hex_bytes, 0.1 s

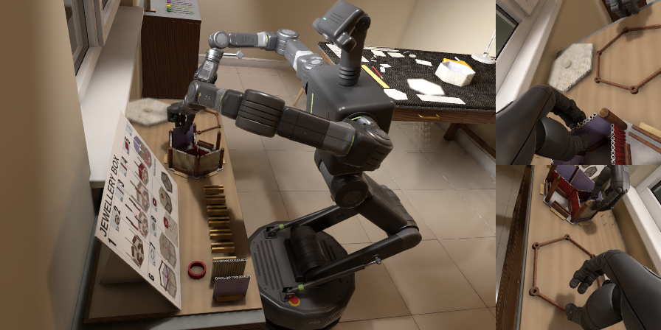R -67 691 1329, 0 100 0, -35 0 -94, 21, tips 15 29 124, 24 65 125, 6 65 125, -10 41 66, -21 39 60. L -127 689 1057, -5 100 1, 62 4 -78, 3, tips 15 -37 124, 24 -55 125, 6 -55 126, -10 -42 58, -22 -41 53. Base. Camera 775, 9 61 79, 99 -14 0

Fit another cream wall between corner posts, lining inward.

800800800800800800C788008008008008008008008008008008008008008008007FF80282B800800800FFF800800800800800800800800800800800800800800800800800800
